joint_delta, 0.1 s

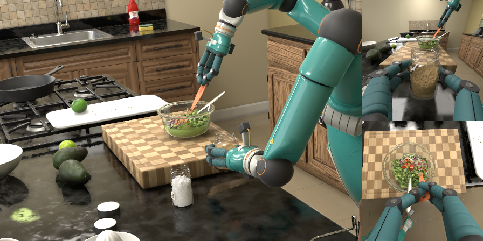R joints 145 51 -87 100 104 -69 129, 509 43 190, 37 29 -89, 68 -74 4, 0, tips 0 -1 142, 12 0 144, -12 4 146. L joints 44 142 -85 130 54 71 109, 341 374 107, 70 -70 -13, -71 -70 -6, 46, tips 0 35 145, 12 -29 146, -12 -28 146. Torso joints 399. Camera -106 1622 599, 39 -87 -30, -92 -38 -8

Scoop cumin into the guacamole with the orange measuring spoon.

R505503494517482510425500t500524483i500482489m500476486 L476482404529543544410485t500466487i500529490m500529490
